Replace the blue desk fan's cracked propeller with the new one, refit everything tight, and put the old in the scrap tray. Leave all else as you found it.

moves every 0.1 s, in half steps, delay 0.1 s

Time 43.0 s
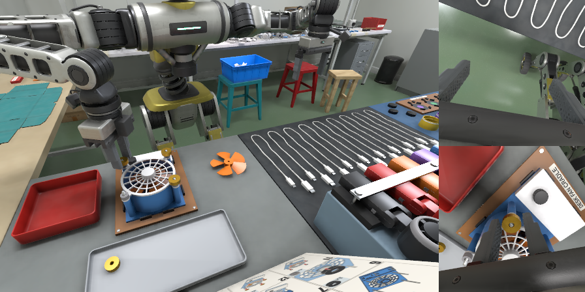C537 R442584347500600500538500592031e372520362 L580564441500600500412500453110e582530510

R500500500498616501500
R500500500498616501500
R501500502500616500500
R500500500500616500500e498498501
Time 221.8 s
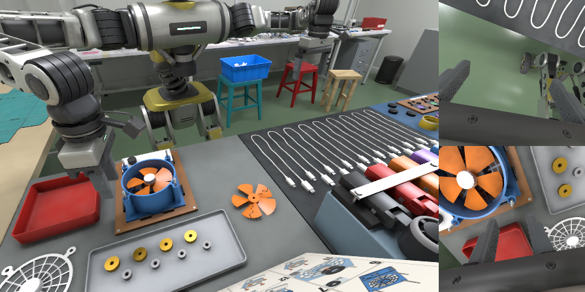C537 R444579320501600500520500402038e382516355 L580564441500600500412500453110e582530510

R433512410498490501500e508500494
R434520411498490501500
R436528412498490501500
R442548421498490501500
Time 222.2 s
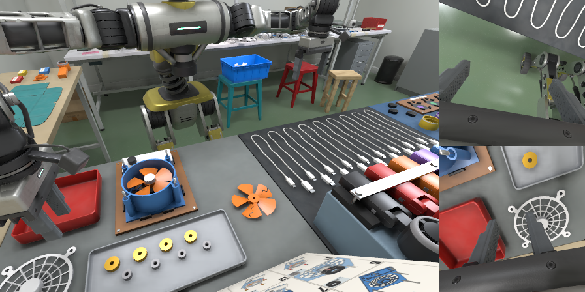C537 R430581301500600500527500404038e383517355 L580564441500600500412500453110e582530511

R454562433498490501500
R470564459498490501500
R487552482498492501500
R498530495498494501500
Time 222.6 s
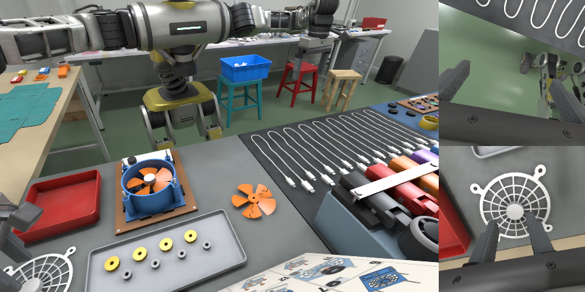C537 R419593287500600500534500406038e389522351 L580564441500600500412500453110e582530511

R501512497
R502502499500500500500
hold
hold
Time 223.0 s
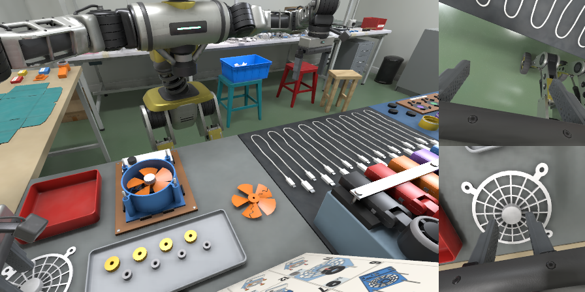C537 R419597286500600500536500407038e390524350 L580564441500600500412500453110e582530511

R500512500
R500522500
R500528500
R502526499
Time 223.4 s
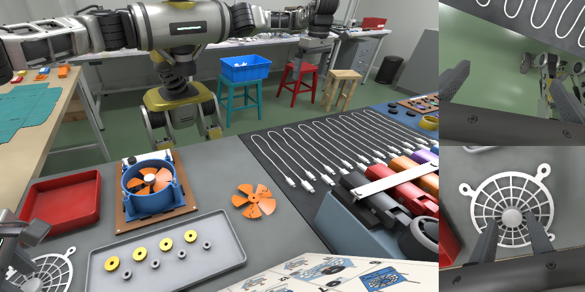C537 R419600287500600500536500407038e391525350 L580564441500600500412500453110e582530511

R500518500
hold
hold
R500500500
R500500500500500500462
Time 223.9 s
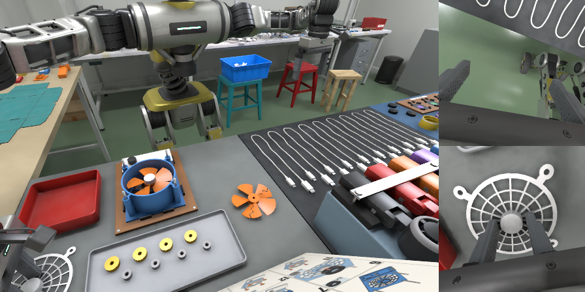C537 R419603286500600500536500407038e392527350 L580564441500600500412500453110e582530510

hold
hold
hold
R500496500
R500474500
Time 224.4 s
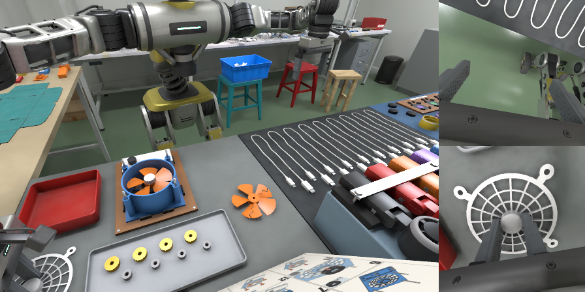C537 R419603286500600500536500407027e392527350 L580564441500600500412500453110e582530510

R501448502
R506420508
R515406519
R533414544
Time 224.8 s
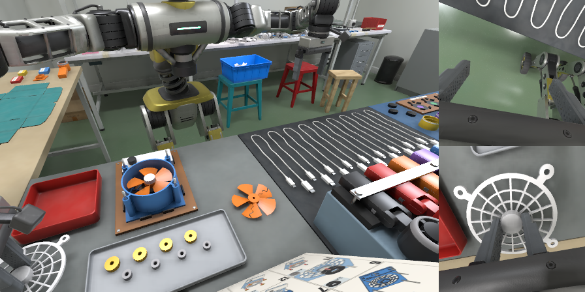C537 R420590288500600500536500407027e389523351 L580564441500600500412500453110e582530510

R550434567
R559456583e471474519
R564470589
R568482592
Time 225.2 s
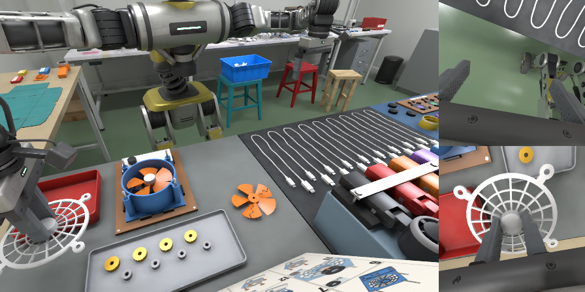C537 R431577302500600499536499407027e383516355 L580564441500600500412500453110e582530510

R569490594
R569496594
R571500593
R570504591
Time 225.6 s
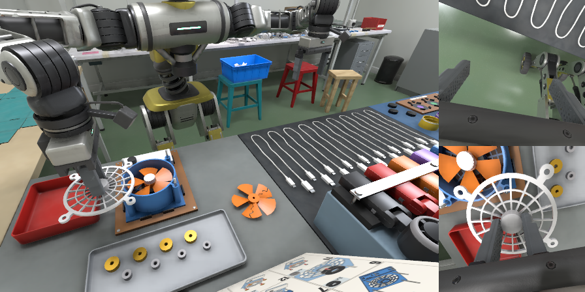C537 R445575322500600499536500407027e381514356 L580564441500600500412500453110e582530510

R565510585e528490485
R549516566e531488486
R533520544e526494488
R515514524500500500500e515502493
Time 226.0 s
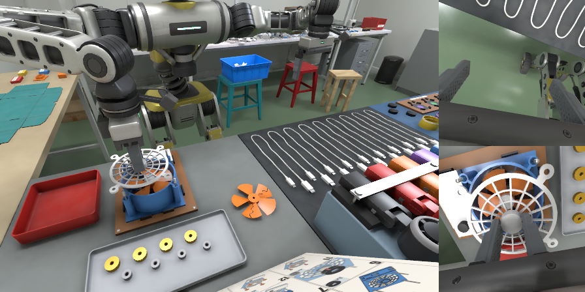C537 R457577338500600500536500407027e387512353 L580565441500600500412500453110e582530510

hold
R500500500
hold
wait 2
R501504497
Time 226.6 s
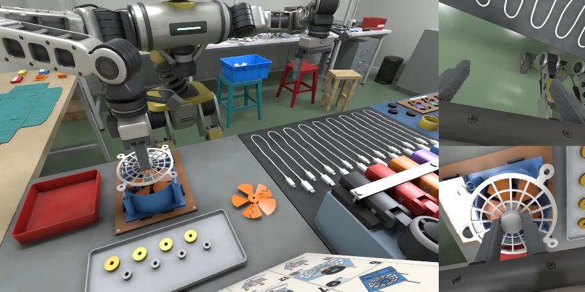C537 R459578340500600500536500407027e388513352 L580564441500600500412500453110e582530510

R501508497
R502514499
R500520500
R500524500
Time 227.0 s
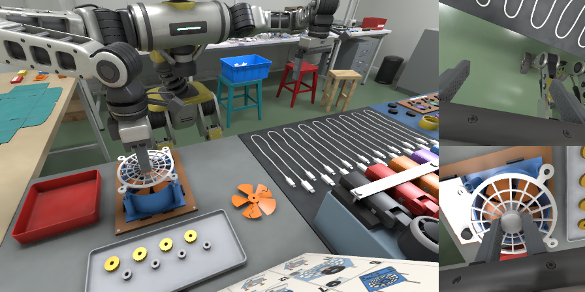C537 R459580339500600500536500407027e389513352 L580564441500600500412500453110e582530510

R500524500
R500520500
R500516500
hold
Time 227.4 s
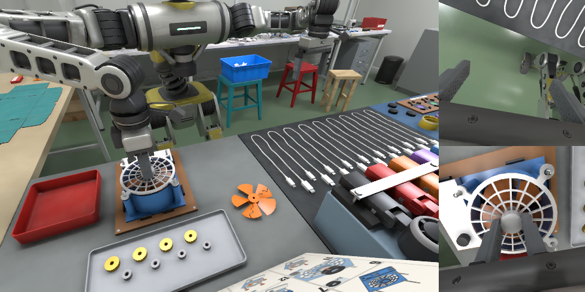C537 R459585339500600500536500407027e389515351 L580564441500600500412500453110e582530510

hold
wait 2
R500502500500500500515
R500502500500500500509
hold
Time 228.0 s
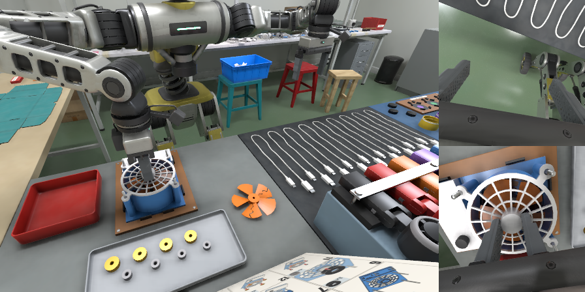C537 R459586339500600500536500407027e389515351 L580564441500600500412500453110e582530510

hold
R499488498500492500500
R499466494500480500500
R499458470500464500500
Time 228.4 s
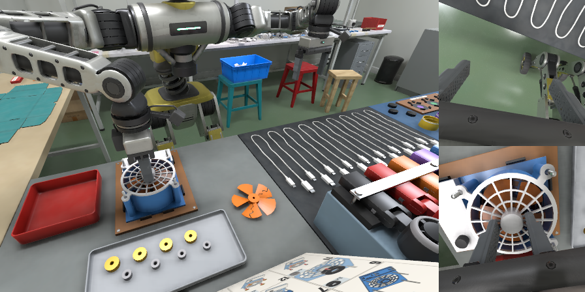C537 R459585339500600500538500408036e389515351 L580564441500600500412500453110e582530510

R500470432500444500500
R501486401502432499500
R502498387502428499500
R500510384500426500500
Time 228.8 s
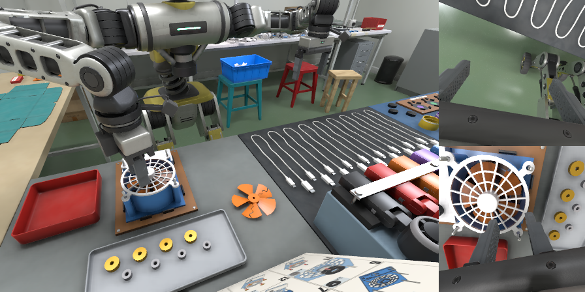C537 R459579326500600500569500428036e392514351 L580564441500600500412500453110e582530510

R499520382498426501500e558512478
R500540388497426499500e562518481
R500562403499426498500
R499572430499426498500
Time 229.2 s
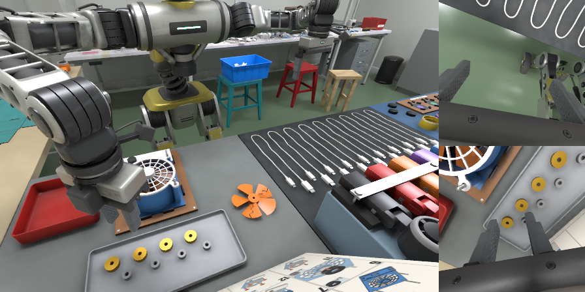C537 R459583302500600501596500473036e403517346 L580564441500600500412500453110e582530511

R501566462497426499500
R501548487497442499500
R503522497497472499500
hold
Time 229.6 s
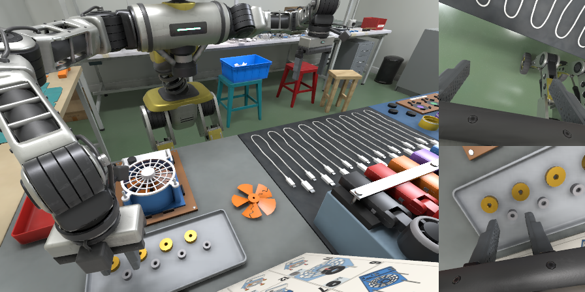C537 R458596292500600501597500523036e412525344 L580564441500600500412500453110e582530510

R500500500498500501500
hold
R499506498
R499516498
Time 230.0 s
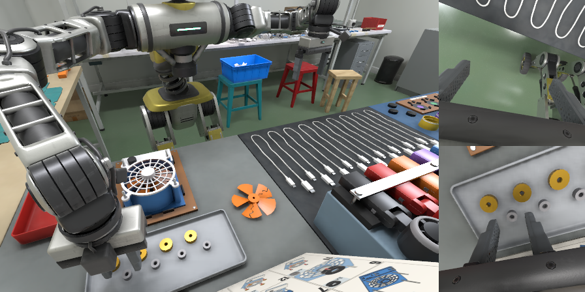C537 R459597292500600500597500526036e412525344 L580564441500600500412500453110e582530510

R500526500
R500532500
R500526500
hold
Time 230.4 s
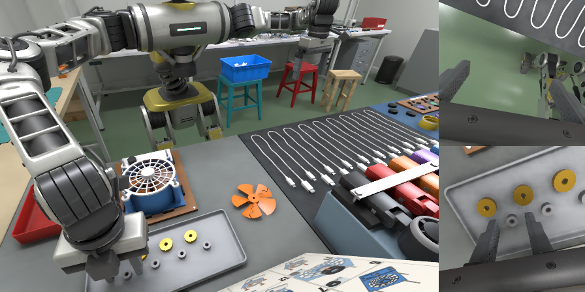C537 R458602292500600500597500526036e413528344 L580564441500600500412500453110e582530510

hold
hold
R500500500500500500464
hold
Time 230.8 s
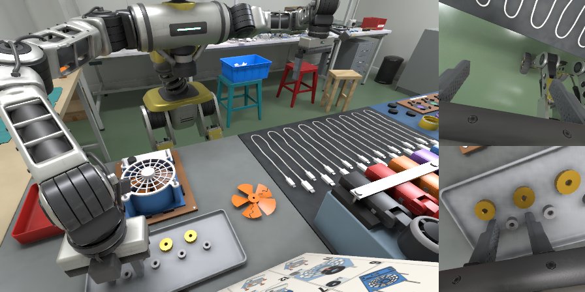C537 R459603292500600500597500526025e413529344 L580564441500600500412500453110e582530510

hold
hold
R500486500
R500460500
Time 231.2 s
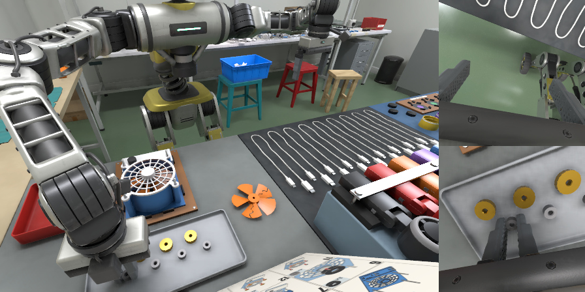C537 R458603292500600500597500526015e413529344 L580564441500600500412500453110e582530510

R499432507
R493410523
R486408548
R481422574
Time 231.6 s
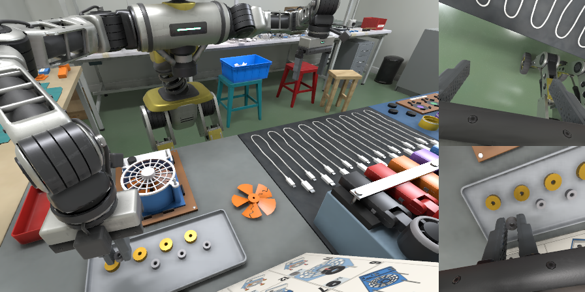C537 R458587295500600499597500526015e408522345 L580564441500600500412500453110e582530510

R477448594
R474474604
R477494596e441492525
R482510572e460498518
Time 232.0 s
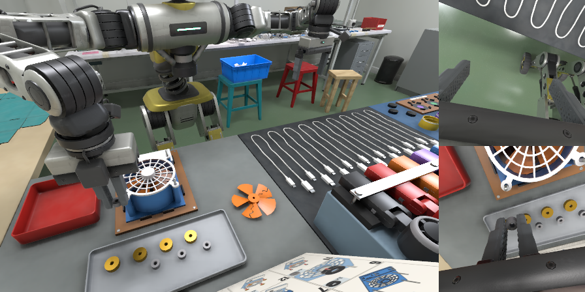C537 R453578317500600499597500526015e389516351 L580564441500600500412500453110e582530510

R488514543e476502511
R495510518
R500502504
hold
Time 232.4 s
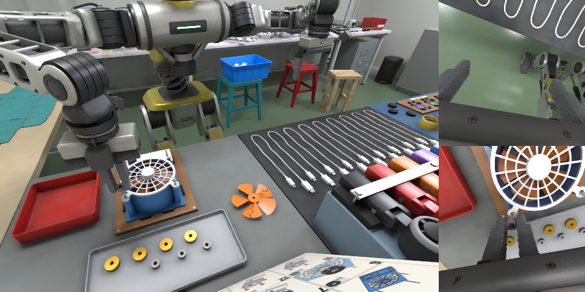C537 R451580323500600500597500526015e386516353 L580564441500600500412500453110e582529511

hold
R502504499
R502508499
R502512499
R500516500
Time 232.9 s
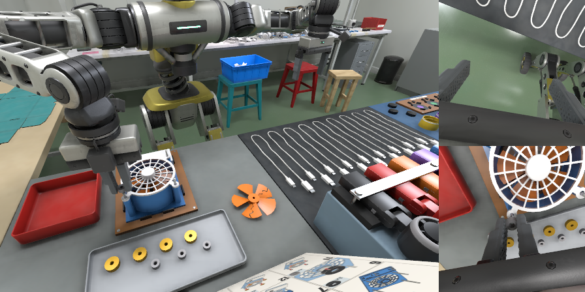C537 R451581323500600500597500526015e386516353 L580564441500600500412500453110e582529511

R500520500
R500520500
R500518500
R500514500
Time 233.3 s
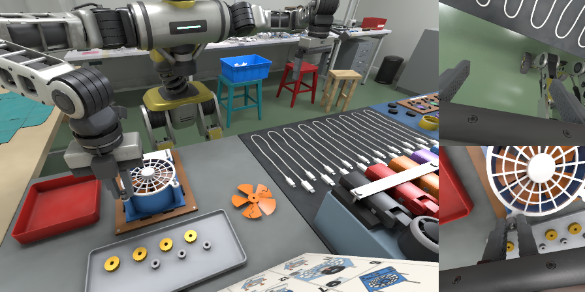C537 R451585323500600500597500526015e387518352 L580564441500600500412500453110e582529511

R500508500
hold
hold
R500500500500500500521
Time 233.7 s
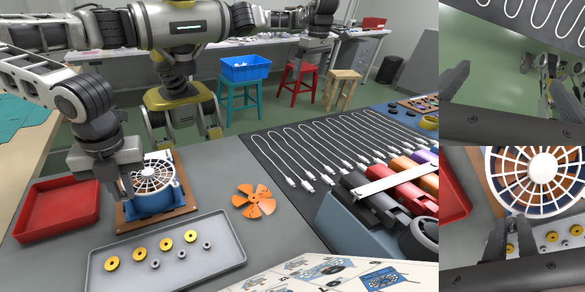C537 R451586323500600500597500526015e387518352 L580564441500600500412500453110e582529511

hold
hold
hold
R500486500
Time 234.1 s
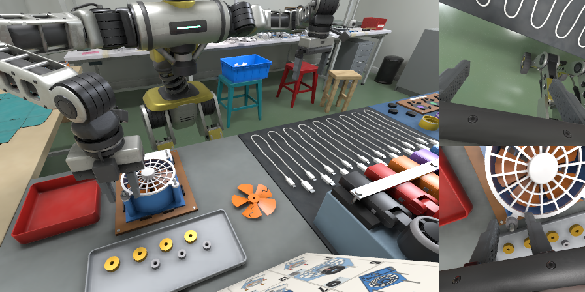C537 R451586323500600500597500526036e387518352 L580564441500600500412500453110e582529511

R499460498
R512450483
R534462454
R555488427
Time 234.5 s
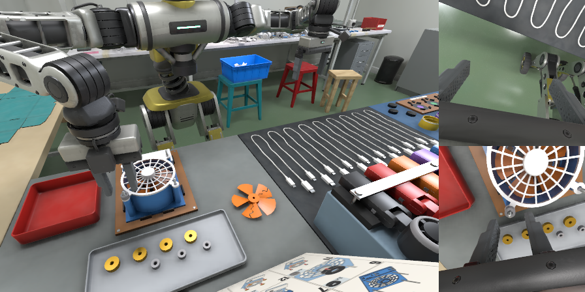C537 R453579320500600500597500526036e387516352 L580564441500600500412500453110e582529511

R567510410e601502465
R565540411e606512472
R555570423e598532480
R537582446e574544489
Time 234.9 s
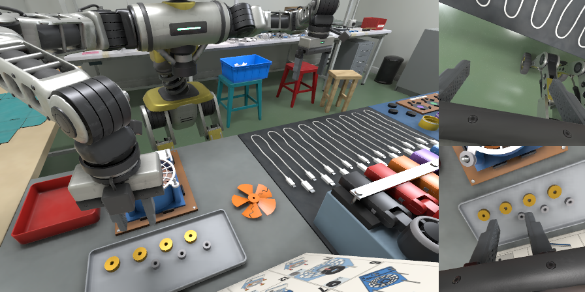C537 R466583302500600500597500526036e407517345 L580564441500600500412500453110e582530510

R520576471
R507554490
R501526497
hold
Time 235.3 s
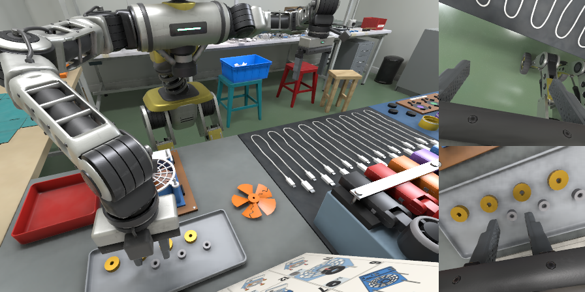C537 R470597297500600500597500526036e418525344 L580564441500600500412500453110e582530510

hold
hold
R500510500
R500522500
R500530500
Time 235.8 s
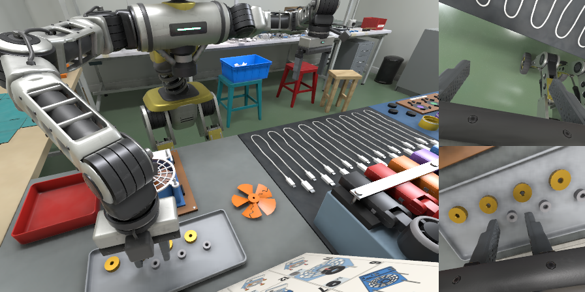C537 R470599296500600500597500526036e419526344 L580564441500600500412500453110e582530510

R500530500
R500520500
hold
hold
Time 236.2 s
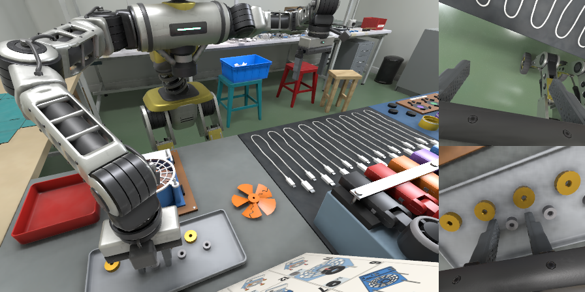C537 R470603296500600500597500526036e419528344 L580564441500600500412500453110e582530510

hold
R500500500500500500464
hold
hold
hold
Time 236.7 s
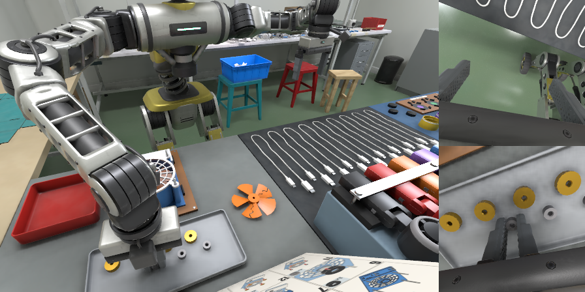C537 R470603296500600500597500526014e419528344 L580564441500600500412500453110e582530510

R500486500
R500462500
R493434510
R485416529
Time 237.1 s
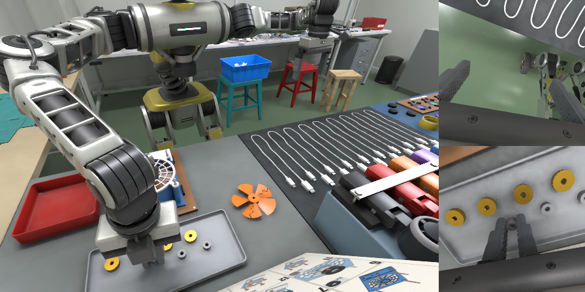C537 R470598297500600500597500526014e419527344 L580564441500600500412500453110e582530510

R471416553
R459432574
R447452587
R444468595
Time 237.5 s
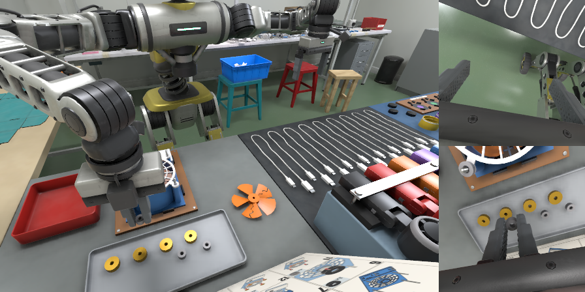C537 R463582309500600499597500526014e405517346 L580564441500600500412500453110e582530510

R444482600
R442490601e422494537
R442496601
R444500600
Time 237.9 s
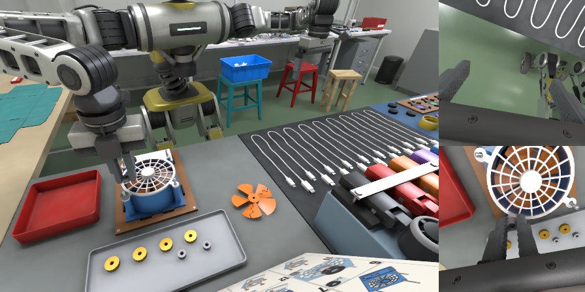C537 R451578330500600499597500526014e386515353 L580564441500600500412500453110e582530510

R451506586
R464512562
R480514538
hold
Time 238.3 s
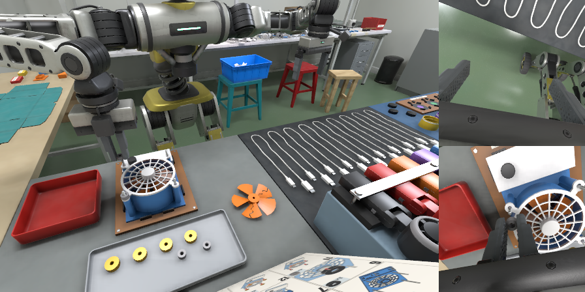C537 R443579346500600499597500526014e373518362 L580564441500600500412500453110e582530510

R497502503
hold
R500500500
R502502499
R502504499
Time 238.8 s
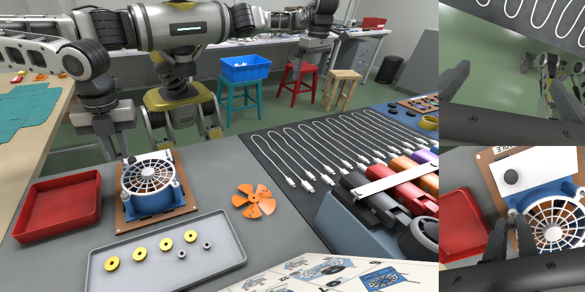C537 R442580347500600500597500526014e372518363 L580564441500600500412500453110e582530510

R500510500
R500516500
R500518500
R499518498
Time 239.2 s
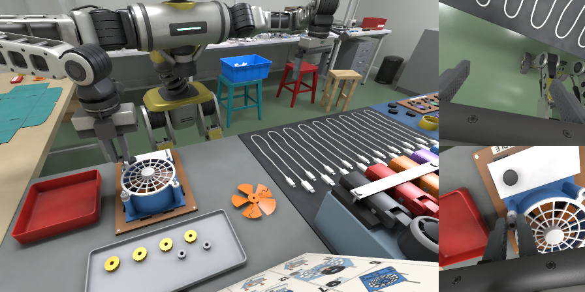C537 R442582347500600500597500526014e372519362 L580564441500600500412500453110e582530510

R500518500
R500516500
R500510500
hold
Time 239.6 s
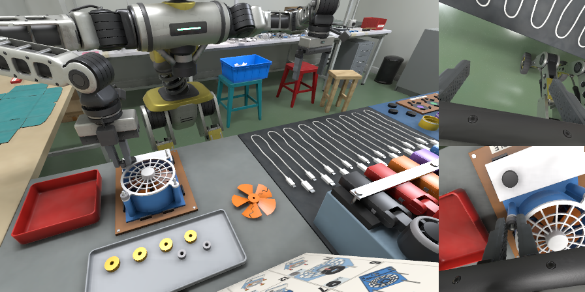C537 R442586347500600500597500526014e372520362 L580564441500600500412500453110e582530510

hold
hold
R500500500500500500521
hold
hold
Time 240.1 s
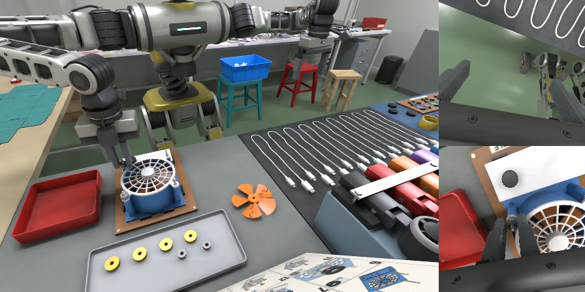C537 R442586347500600500597500526032e372520362 L580564441500600500412500453110e582530510

hold
R500486500
R500462500
R513452485
